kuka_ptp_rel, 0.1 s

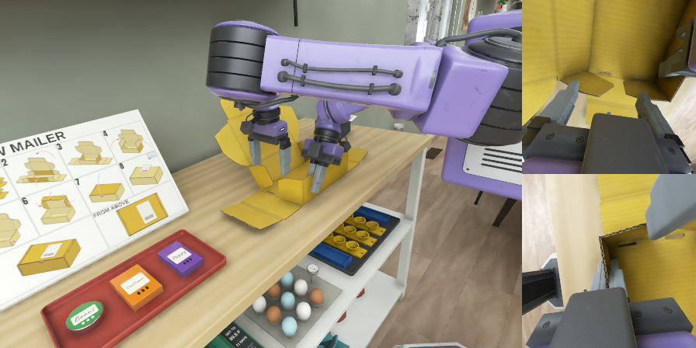R joints 72 18 91 95 -80 -69 0, 432 112 35, -2 49 -87, 100 6 1, 7. L joints 105 38 66 94 -54 -88 -8, 533 162 94, 2 0 -100, -100 -5 -2, 93. Torso joints 758. Base. Camera -8 668 423, 68 -59 -43, -69 -72 -10

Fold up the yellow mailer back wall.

R: GRIP(0.0)
L: PTP_REL {A1 0.37, A2 0.64, A3 -0.43, A4 1.95, A5 -0.57, A6 0.50, A7 1.05}
L: GRIP(91.9)
